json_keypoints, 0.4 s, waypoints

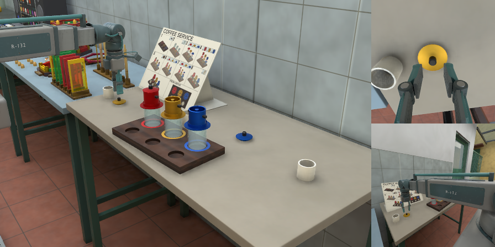R 614 106 61, 0 0 -100, -16 -99 0, 32. Base. Camera -68 -1295 585, 54 74 -41, 81 -59 -2
{"arm": {"points": [614.6, 106.6, 180.6, 618.5, 131.9, 60.6, 610.2, 80.7, 60.7]}, "base": [0.0, 0.0, 0.000]}

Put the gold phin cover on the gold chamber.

{"arm": {"points": [615.2, 107.2, 151.3, 619.1, 132.5, 31.2, 610.8, 81.3, 31.3]}, "base": [0.0, 0.3, 0.000]}
